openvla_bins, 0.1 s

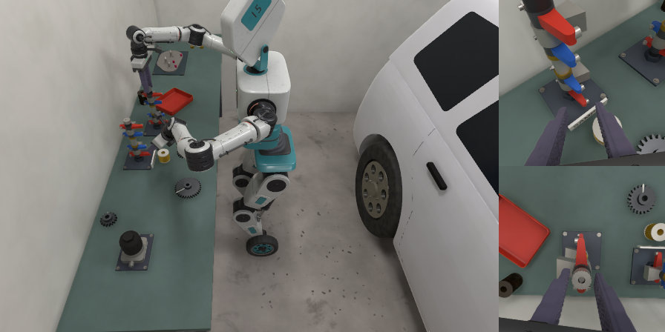R -489 -380 1496, -4 67 74, -8 73 -68, 38. L -442 -87 1429, -60 28 75, 46 -64 61, 43. Base. Camera 1129, 4 -67 -74

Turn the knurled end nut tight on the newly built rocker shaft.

128 128 128 130 101 98 77 128 128 128 128 128 128 86 128 128 128
